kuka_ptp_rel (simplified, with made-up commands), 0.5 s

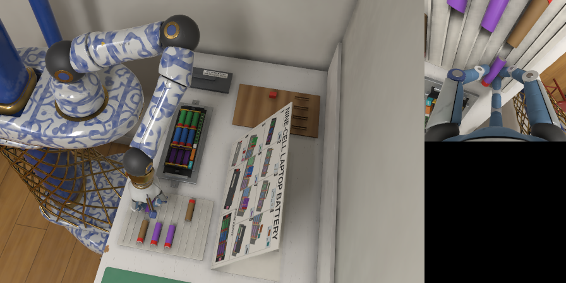R joints -10 64 -63 129 84 54 69, 310 -231 21, 0 1 -100, -100 1 0, 17, tips 0 -20 146, 12 10 144, -11 10 144. Torso joints 572. Base. Camera 566 -728 1213, -8 53 -85, 99 17 2

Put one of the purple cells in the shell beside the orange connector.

PTP_REL {A1 -2.99, A2 -3.10, A3 -4.54, A4 1.04, A5 -5.09, A6 1.71, A7 -0.94}
GRIP(0.1)
SET_torso({t1 1.3})
